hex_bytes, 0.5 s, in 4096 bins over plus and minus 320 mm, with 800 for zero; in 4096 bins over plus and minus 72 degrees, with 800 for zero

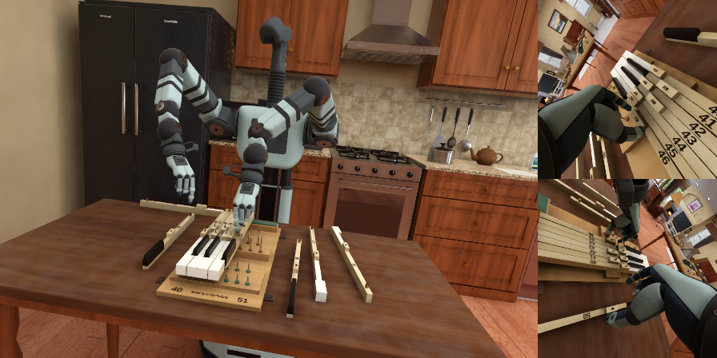R -216 283 899, 1 100 0, 60 0 -80, 43, tips 12 1 104, 13 77 105, 6 36 62, -8 33 56. L -47 328 827, 1 100 2, 14 -2 99, 21, tips 12 -15 104, 12 -62 105, 6 -37 58, -9 -30 54. Base. Camera 410, 2 23 97, 100 -10 0

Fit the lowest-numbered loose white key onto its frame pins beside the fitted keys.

80080080080080080079A8008008008008008008008008008008008006AA80674B8027FF7E47D580585980180679F8008008008148007EC807800800800
